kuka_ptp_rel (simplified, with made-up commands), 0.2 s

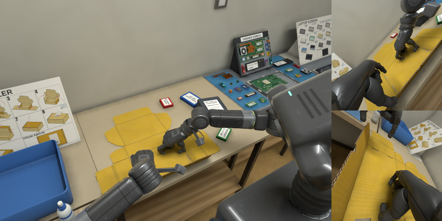R joints 69 30 -78 91 74 -51 -12, 501 -21 783, 2 1 -100, 38 93 1, 34, tips 15 13 110, 15 81 111, 6 44 74, -10 40 66, -21 39 60. L joints 60 55 -68 137 32 -73 60, 412 132 876, 16 -6 -98, -92 34 -17, 48, tips 16 -4 125, 15 -92 125, 6 -43 74, -10 -41 66, -22 -39 60. Torso joints 241. Base. Camera -29 321 1566, 66 -38 -65, -48 -88 2

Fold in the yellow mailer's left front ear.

R: PTP_REL {A1 0.00, A2 -0.04, A3 0.00, A4 -0.08, A5 0.04, A6 0.00, A7 -0.06}
R: GRIP(33.2)
R: SET_thumb({thumb_x -0.5, thumb_y 0.7, thumb_z -1.0})
L: PTP_REL {A1 -1.59, A2 8.28, A3 0.35, A4 1.20, A5 4.14, A6 11.60, A7 -7.79}
L: GRIP(51.3)
